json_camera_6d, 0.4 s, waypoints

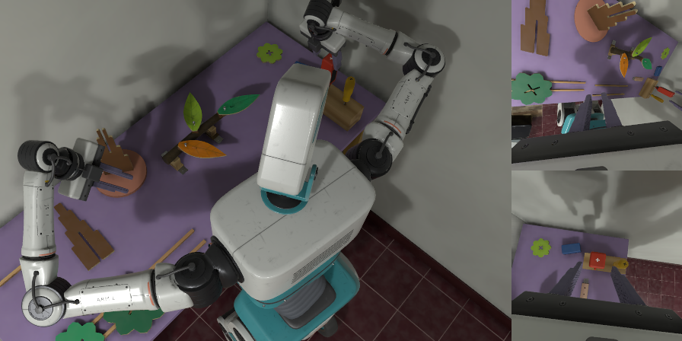R 216 -340 1546, 22 25 94, 73 60 -33, 70. L -323 30 1252, 44 23 87, 30 -95 10, 24. Base. Camera 1422, 2 -49 -87
{"right": {"position": [0.216, -0.340, 1.546], "rotation": [0.648, -0.760, 0.046, 0.729, 0.601, -0.328], "gripper": 0.070}, "left": {"position": [-0.323, 0.030, 1.252], "rotation": [-0.844, -0.220, 0.489, 0.303, -0.948, 0.098], "gripper": 0.024}, "base": [0.000, 0.000, 0.000]}

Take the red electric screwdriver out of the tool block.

{"right": {"position": [0.221, -0.334, 1.568], "rotation": [0.649, -0.759, 0.045, 0.729, 0.605, -0.320], "gripper": 0.070}, "left": {"position": [-0.323, 0.031, 1.252], "rotation": [-0.845, -0.220, 0.488, 0.300, -0.950, 0.091], "gripper": 0.024}, "base": [0.000, 0.000, -0.001]}
